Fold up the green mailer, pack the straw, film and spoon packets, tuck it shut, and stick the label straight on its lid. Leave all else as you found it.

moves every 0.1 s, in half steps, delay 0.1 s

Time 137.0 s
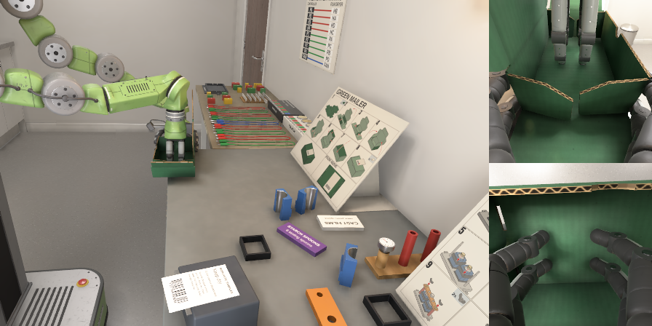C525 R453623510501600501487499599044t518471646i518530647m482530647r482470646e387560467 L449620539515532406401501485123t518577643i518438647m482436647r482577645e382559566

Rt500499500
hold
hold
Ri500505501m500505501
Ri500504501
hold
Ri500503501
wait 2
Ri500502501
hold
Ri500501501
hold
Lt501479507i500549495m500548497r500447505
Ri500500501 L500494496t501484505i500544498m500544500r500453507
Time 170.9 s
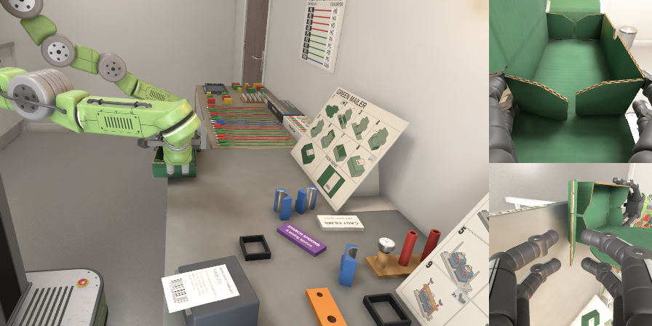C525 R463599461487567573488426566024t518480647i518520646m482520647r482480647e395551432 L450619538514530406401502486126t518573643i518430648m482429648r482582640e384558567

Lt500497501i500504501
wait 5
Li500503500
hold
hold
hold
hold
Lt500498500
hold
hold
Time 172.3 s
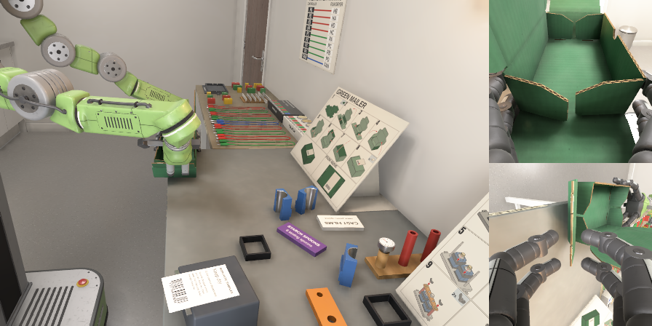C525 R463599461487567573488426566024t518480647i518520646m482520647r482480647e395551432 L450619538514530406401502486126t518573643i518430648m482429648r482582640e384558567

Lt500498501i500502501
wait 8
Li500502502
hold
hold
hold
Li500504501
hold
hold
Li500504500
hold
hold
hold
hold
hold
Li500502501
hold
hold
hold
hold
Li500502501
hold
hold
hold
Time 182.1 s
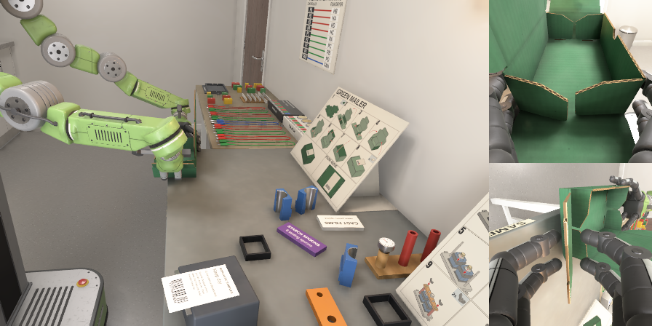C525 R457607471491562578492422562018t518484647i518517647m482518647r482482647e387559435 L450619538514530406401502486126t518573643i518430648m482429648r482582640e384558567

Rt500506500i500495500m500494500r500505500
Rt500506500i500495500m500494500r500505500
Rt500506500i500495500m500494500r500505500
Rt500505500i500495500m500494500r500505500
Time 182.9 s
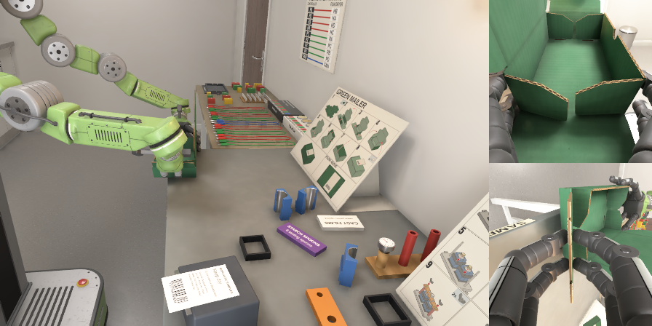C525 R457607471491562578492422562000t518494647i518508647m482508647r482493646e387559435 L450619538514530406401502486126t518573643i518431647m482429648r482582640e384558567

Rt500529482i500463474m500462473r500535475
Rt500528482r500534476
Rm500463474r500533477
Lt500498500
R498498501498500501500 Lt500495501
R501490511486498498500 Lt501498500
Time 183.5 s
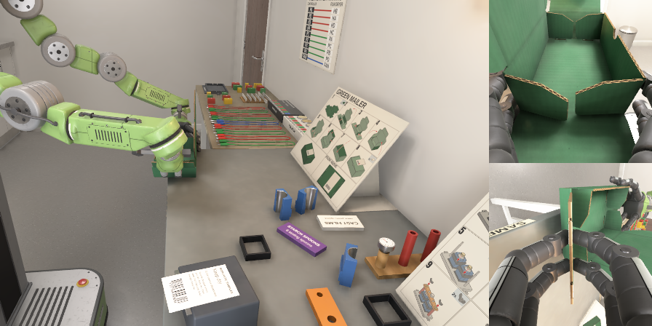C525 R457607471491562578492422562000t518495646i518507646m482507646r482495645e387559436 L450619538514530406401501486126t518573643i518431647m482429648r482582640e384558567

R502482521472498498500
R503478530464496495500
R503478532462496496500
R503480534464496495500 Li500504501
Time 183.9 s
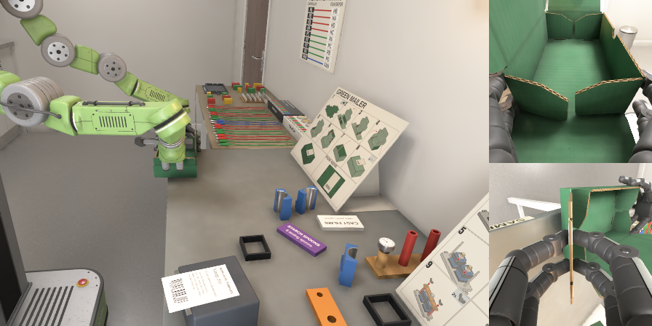C525 R458604475491576564489435575000t518495646i518508646m482507646r482495645e386556441 L450619538514530406401502485126t519573642i518430647m482429648r482582640e384559567

R503484534464498495500
R502486535464496495500
R500486536464496495500 Lt499498501i500504501
R499488534469498495500
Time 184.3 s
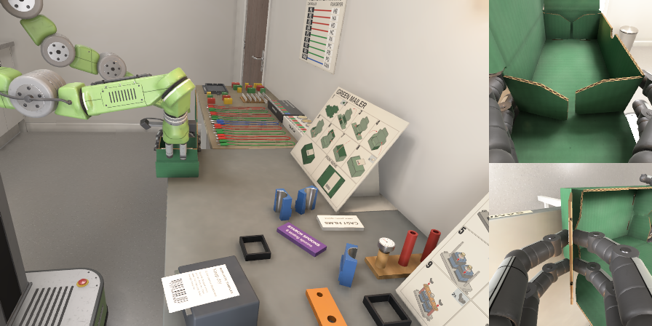C525 R459602481492589545485454587000t518495646i518507646m482507646r482495645e387554445 L450619539515530406401502485126t519573642i518430647m482428647r482582640e384559567

R497490535475498495500
R494492537482500495500 Li500505502
R493494535487500497500i500465476m500464476 Li500506502
R493498526i500467478m500465477
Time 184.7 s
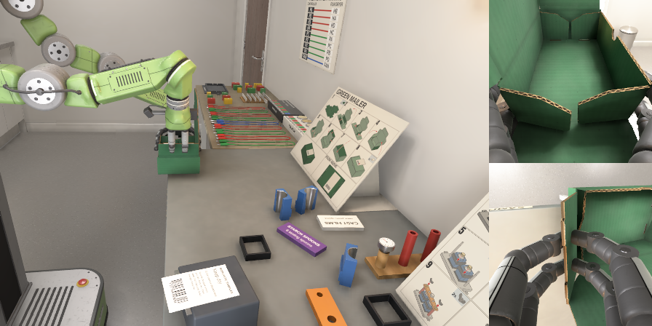C525 R459599487496596526482473595000t518494647i518506645m482506645r482493646e387551452 L450619539515530406401502485126t518575642i518429646m482428647r482582640e384558568

Lt501495502
Ri500469479m500467478r500536476 Li500508503
hold
Li500509504m500502500
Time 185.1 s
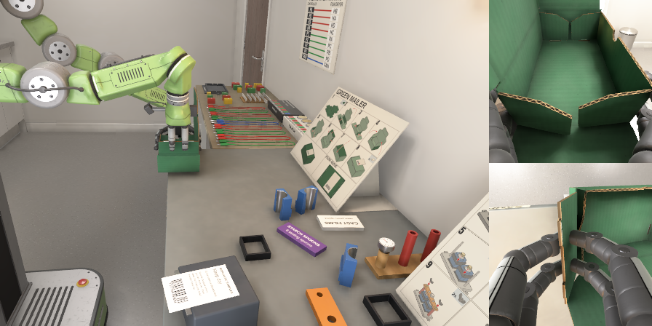C525 R458599489496597524482475595000t518493647i518505645m482505645r482492646e387551453 L450619540515529405401502485126t518576641i518429646m482427647r482582640e384558568

hold
Li500510504
Li500511504m500502501
Lt501495502i500512504
Li500513505m500501501
hold
Rt500530481m500468479r500536475 Li500513505
hold
Li500514504
hold
Li500514504
Li500513504
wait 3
Rt500531480i500470480m500468480r500537474
Lt500494502
Li500513505
hold
Lt500494503
Li500515505
hold
Lt500493503m500499500
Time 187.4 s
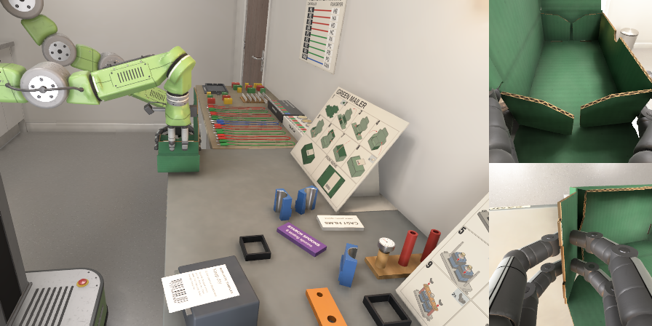C525 R458599489496597524482475595000t519493647i518505645m482505645r482493646e387551453 L450619540515528405401502484126t518577641i518431647m482428647r482582640e384558568

Li500516505
Lt500491503i500516504
hold
Li500516504
Lt500491503m500501500
Lt501494503i500514504
hold
hold
Rt500531479i500470481m500469480
Lt500490503
Lt500493503i500513504
Lt500491504i500513505
Lt500494503
Li500514505
Lt500491503
hold
hold
Lt501491503i500516505
hold
Lt501494503i500517505
Ri500471482m500469481r500537473
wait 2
Lt500490503i500517504
hold
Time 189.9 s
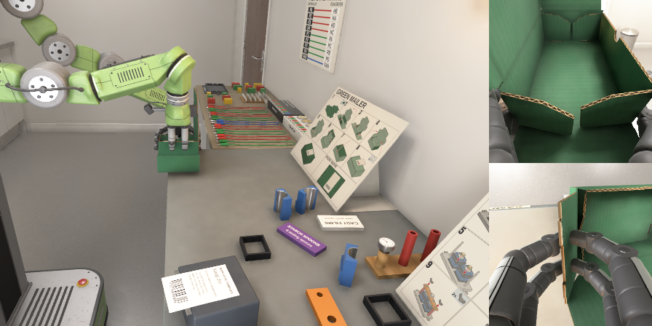C525 R458599489496597524482475595000t519493647i518505645m482505645r482493646e387551453 L450619540516528405401502484126t519577640i518432647m482429647r482582640e384558568

Rt500532478
Lt500491504
Li500514505
Lt500494503
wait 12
Ri500471483m500470482r500538472 Li500516505
hold
hold
hold
Li500517504
hold
hold
hold
Li500514504
Rt499532477
Li500513504
hold
Li500512505
hold
hold
hold
Li500516505
hold
Li500517505
hold
hold
hold
hold
Li500517504
hold
Rt500533477i500472484m500470483
hold
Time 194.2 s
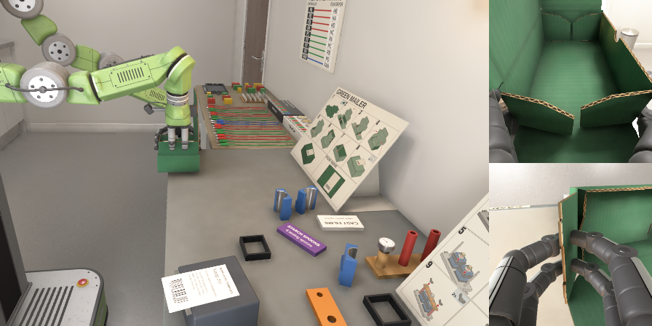C525 R458599489496597524482475595000t518493647i518506645m482506646r482493646e387551453 L450619540516528405401502484126t518578640i518433647m482429647r482583640e384558568

R496504506505500502500 Li500514504
R499508494515500504500
R501512484525500505500 Li500513504
R504514476529500505500
R504512471529500505500i500470482m500468481 Li500512504
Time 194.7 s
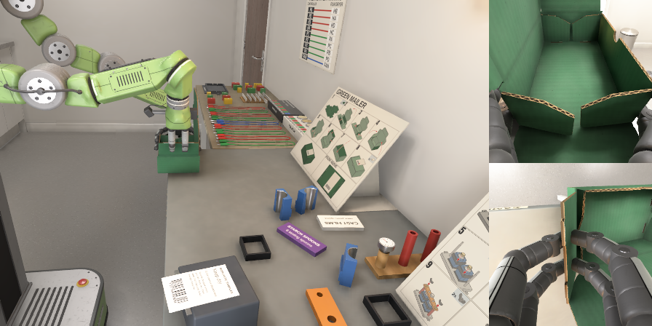C525 R459600487493594535482465592000t518494646i518507646m482506646r482494646e388552449 L450619539515529405401502485126t518578641i518433648m482429647r482583640e384559568

R505512469529500505500
R504508471524500504500i500467480m500466479r500535473 L496500496t500483507i500521502m500509500r500491506
R502506477514500502500 L496500491503498501500t500490505i500517503m500503500r500497502
R498502483507502501500 L494500487503496501500t500497500i500510504m500495498r500504497e479518484
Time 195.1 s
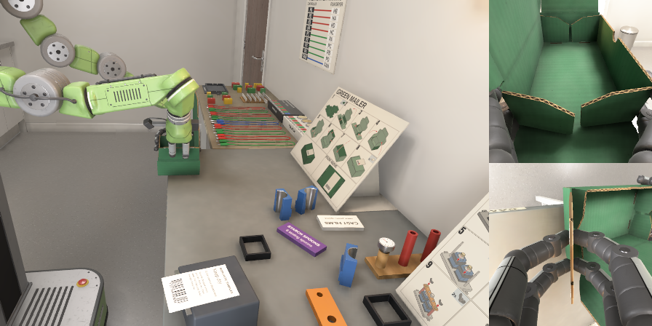C525 R460602482490585551483448584000t518495646i518508646m482507647r482495645e389554444 L450619538515530406401502485126t518577642i518435647m482433648r482581642e383559566

R497500486 L495500485502494504500i500507505m500490498r500507495e475524481
R497500486503502501500 L493500486t500497500i500506504m500493499r500507495e479520484
R497500486503502501500 L495500489501498502500t500498501i500506504m500498500r500503498
R498502487i500467479m500465477r500534474 Lt500497501i500507503
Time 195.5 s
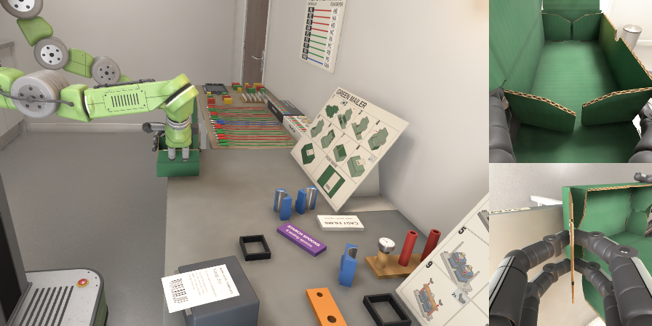C525 R460603479490584554484445582000t518495646i518508646m482508647r482495645e389554443 L450619536517532407402501482126t518579640i518430648m482424646r482587638e378563563

R499500494501502502500 Li500507503r500499501
L496502497
Lt500495502i500507502
hold
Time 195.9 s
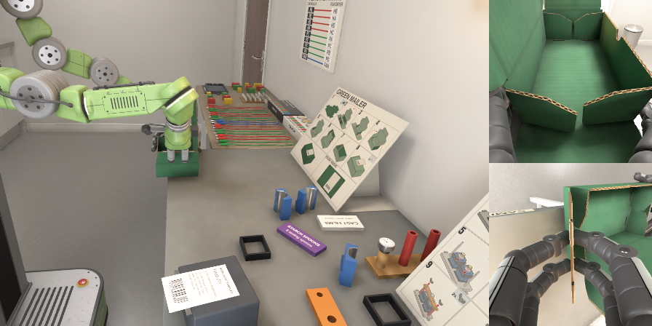C525 R460603478489583554484445582000t518495646i518507646m482508647r482495645e389554443 L450619536517532407402501482126t518579639i518430649m482425646r482587638e378563563

Li500506502
Lt500495502i500505501
hold
Li500504501
Li500503501
Li500502501
Li500502501
Rt500530479r500533476 Li500501501
hold
Li500502501
Lt500497501i500503501
Rm500464476 Lt499498501
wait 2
Lt500498501
hold
Lt500499500i500502500
hold
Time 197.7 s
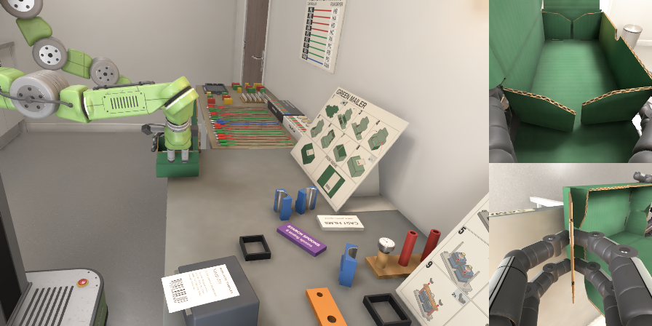C525 R460603478490583554484445582000t518495646i518507646m482508647r482495645e389554443 L450619536517532407402500482126t518578640i518428648m482425646r482587638e378563563

Lt500500499i500501500
hold
Ri500466478 Lt500501500
Li500500501
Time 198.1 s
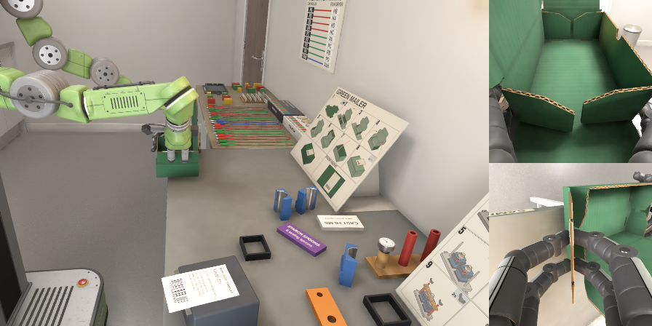C525 R460603478490583554484445582000t518495646i518507646m482508647r482495645e389554443 L450619536517532407402500482126t518580638i518428647m482425646r482587638e378563563

hold
Lt500499500
Lt501500500
hold
Rm500463475r500533477 Li500503501
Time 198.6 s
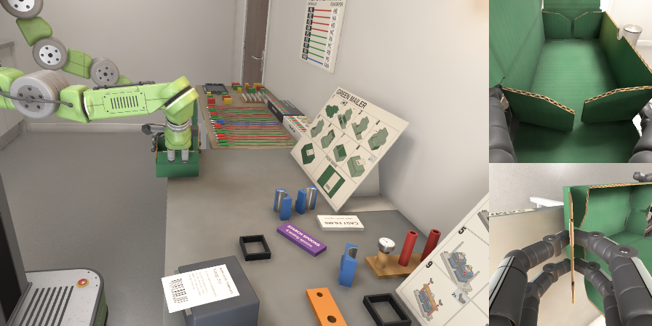C525 R460603478489583554484445582000t518495646i518507646m482508647r482495645e389554443 L450619536517532407402500482126t519581638i518426647m482425646r482587638e378563563

Lt500500499
Li500503501
Li500503501
Lt499500500
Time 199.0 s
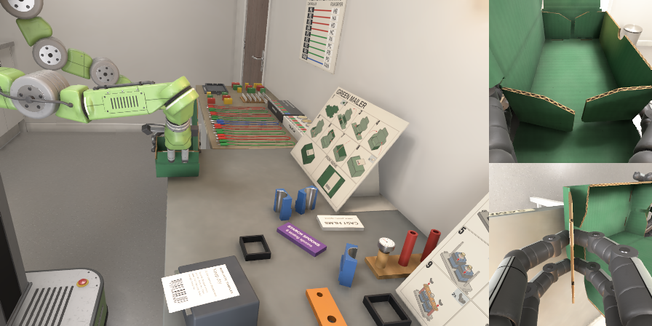C525 R460603478489583554484445582000t518495646i518507646m482507647r482495645e389554443 L450619536517532407402500482126t519582637i518427647m482425646r482587638e378563563

Lt499501500i500502500m500499499
Lt499509496i500490493m500489493r500505496
L500498500t500512494i500481487m500483489r500506496e500504500
Rt500529480i500466477 L503498501t500512493i500476483m500484489
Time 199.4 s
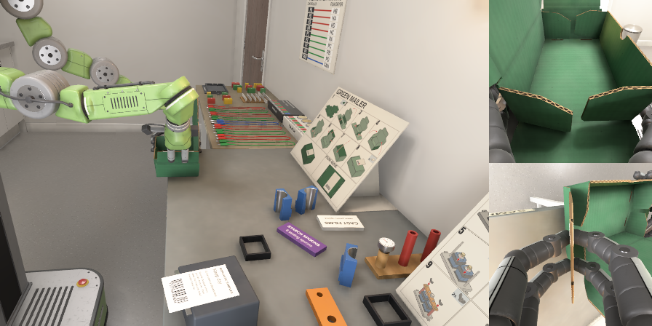C525 R460603478490583554484445582000t518495646i518508646m482507647r482495645e389554443 L450620536517532407402500482126t518591633i518419641m482416641r482590636e378563563

Lt500508495i500480485r500503498
Lt501505497i500487489m500496497r500502499
Lt501496504i500496497
Lt500497503i500503502m500505503r500494503e496506497
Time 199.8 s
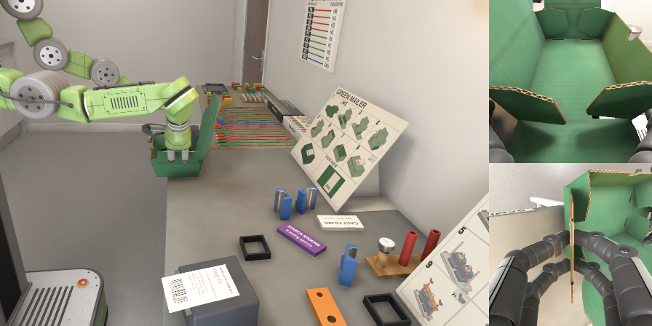C525 R460603478490583554485445582000t518495646i518507646m482507647r482495645e389554443 L450620536517532407402500482126t518598629i518409635m482407634r482594634e379563563

Lt500494504i500509505m500510506r500488506
L499498498t500493504i500516508m500516508r500484508
Lt500495503i500512506m500510505r500490505
Lt500497502i500506504r500495503
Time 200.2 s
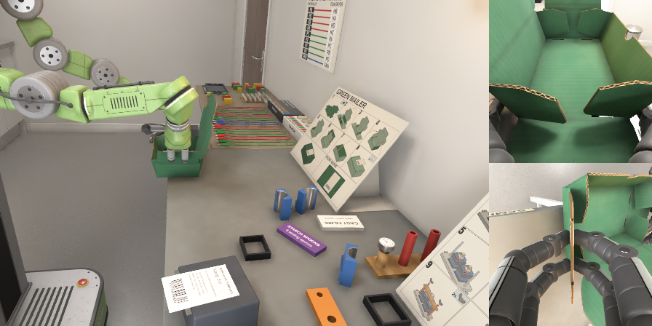C525 R460603478490583554485445582000t518495646i518508646m482507647r482495645e389554442 L450619536517532407402501482126t518591633i518419640m482420641r482581640e378564563

Lt500500501i500500501m500499500r500499501
Lt500501500i500497499m500496498r500501500
R499500503497500499500 Lt500503499i500496498m500494497r500503499
R498494514487500497500 Li500496498m500494497r500504499
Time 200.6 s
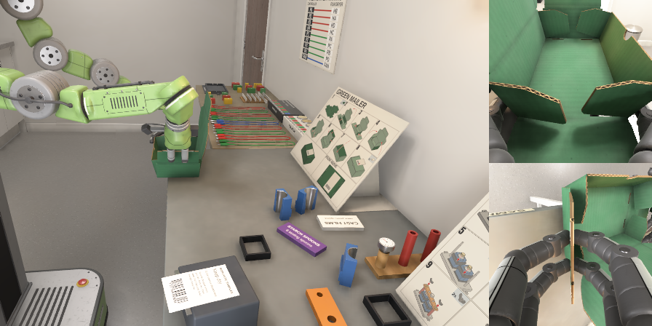C525 R460603478490584554484445582000t518495646i518507646m482507647r482495645e389554443 L450619536517532407402501482126t518593633i518415639m482418640r482582640e378564563

R498488528476500496500 Lt500500501i500499500m500497499r500502500
R496486538467500496500 Lt500499501m500498499r500502499
R494488541466500495500i500465477m500463474r500532478
R491492540466500495500
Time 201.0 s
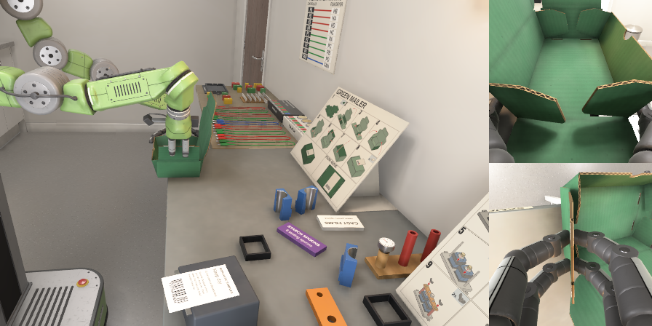C525 R459601484493593537483463591000t518495646i518507646m482507647r482495645e388552448 L450619536517532407402500482126t518594633i518412638m482414638r482585639e378564563

R492494538471500495500 Li500501501m500499500
R495496527480500496500 Lm500500501
R495498516490502498500 Lt500498501i500501500m500499499r500501499
R496498511495502498500 Lt500494504i500510505m500507504r500493504
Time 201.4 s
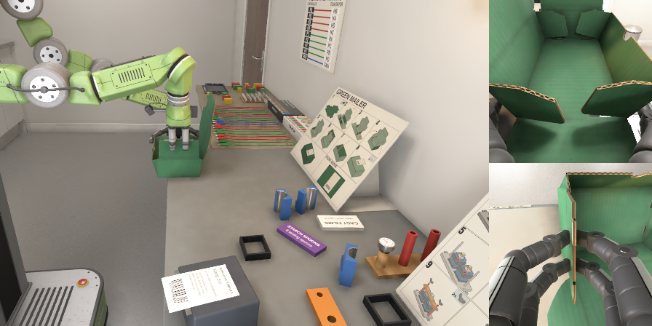C525 R458600489496598522481478596000t518495646i518507646m482507647r482495645e388551454 L450620536517532407402500482126t518594633i518411637m482413638r482586639e378564563

R495498509496502500500 Lm500507503
hold
R497500504500500500500 Lm500503501
Rt500528481i500465476 Lr500497501
